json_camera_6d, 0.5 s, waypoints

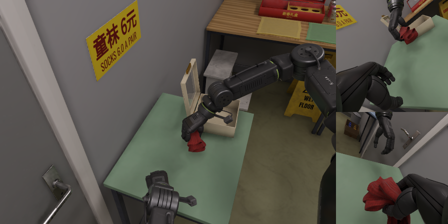R 87 104 935, 0 74 68, -92 26 -28, 12, tips 13 22 105, 18 47 106, 3 46 106, -11 42 103, -24 42 92. L -17 242 807, 0 60 80, 16 79 -59, 37, tips 12 -15 105, 18 -64 105, 3 -64 105, -11 -65 102, -23 -66 91. Base. Camera 819, -3 -73 -68
{"right": {"position": [0.087, 0.104, 0.935], "rotation": [0.384, 0.625, -0.680, -0.923, 0.258, -0.284], "gripper": 0.012, "thumb": [0.013, 0.022, 0.105], "index": [0.018, 0.047, 0.106], "middle": [0.003, 0.046, 0.106], "ring": [-0.011, 0.042, 0.103], "little": [-0.024, 0.042, 0.092]}, "left": {"position": [-0.017, 0.242, 0.807], "rotation": [0.987, -0.129, 0.097, 0.161, 0.793, -0.588], "gripper": 0.037, "thumb": [0.012, -0.015, 0.105], "index": [0.018, -0.064, 0.105], "middle": [0.003, -0.064, 0.105], "ring": [-0.011, -0.065, 0.102], "little": [-0.023, -0.066, 0.091]}, "base": [0.000, 0.000, 0.000]}

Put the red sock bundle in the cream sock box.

{"right": {"position": [0.157, 0.021, 0.999], "rotation": [0.029, 0.686, -0.727, -0.999, 0.008, -0.032], "gripper": 0.000, "thumb": [0.013, 0.025, 0.104], "index": [0.018, 0.045, 0.105], "middle": [0.003, 0.044, 0.105], "ring": [-0.010, 0.039, 0.102], "little": [-0.023, 0.040, 0.092]}, "left": {"position": [-0.017, 0.242, 0.807], "rotation": [0.987, -0.129, 0.097, 0.162, 0.793, -0.588], "gripper": 0.037, "thumb": [0.012, -0.015, 0.105], "index": [0.017, -0.064, 0.105], "middle": [0.003, -0.064, 0.105], "ring": [-0.011, -0.065, 0.102], "little": [-0.023, -0.066, 0.091]}, "base": [0.000, 0.000, 0.000]}
